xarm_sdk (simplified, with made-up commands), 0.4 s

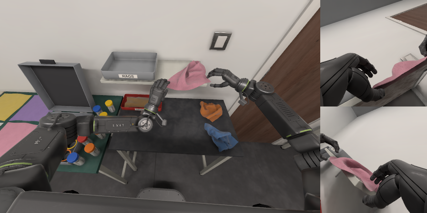R 608 -218 335, 43 69 -58, 31 49 81, 36, tips 12 15 104, 18 63 105, 3 64 105, -10 64 102, -23 66 92. L 557 -4 328, 89 -43 -14, -13 6 -99, 36, tips 13 -15 104, 18 -63 105, 3 -64 105, -11 -64 102, -23 -66 92. Base. Camera 130 3 708, 63 4 -78, 6 -100 0
right.set_servo_cartesian([607.5, -218.3, 334.8, 125.6, -0.1, 148.2])
right.set_gripper_position(379)
right.move_thumb(12.2, 14.9, 104.4)
right.move_index(17.7, 63.3, 105.3)
right.move_middle(3.1, 63.6, 105.3)
right.move_ring(-10.5, 64.3, 102.0)
right.move_little(-23.2, 65.7, 91.8)
left.set_servo_cartesian([556.8, -4.2, 328.0, -98.1, 0.1, -115.9])
left.set_gripper_position(377)
left.move_thumb(12.7, -15.2, 104.2)
left.move_index(17.6, -63.4, 105.3)
left.move_middle(3.3, -63.7, 105.0)
left.move_ring(-10.7, -64.2, 101.9)
left.move_little(-22.6, -66.5, 91.5)
base.move(0.0, 0.0, 0.0)

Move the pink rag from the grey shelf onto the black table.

right.set_servo_cartesian([608.7, -215.2, 334.8, 125.6, -0.1, 148.2])
right.set_gripper_position(281)
right.move_thumb(13.2, 23.9, 103.4)
right.move_index(17.7, 59.3, 105.3)
right.move_middle(3.1, 61.6, 105.3)
right.move_ring(-10.5, 62.3, 102.0)
right.move_little(-23.2, 64.7, 91.8)
left.set_servo_cartesian([561.4, -5.7, 327.8, -98.1, 0.1, -115.9])
left.set_gripper_position(294)
left.move_thumb(12.7, -23.2, 103.2)
left.move_index(17.6, -59.4, 105.3)
left.move_middle(3.3, -61.7, 105.0)
left.move_ring(-10.7, -62.2, 101.9)
left.move_little(-22.6, -64.5, 91.5)
base.move(-0.1, 0.0, 0.0)
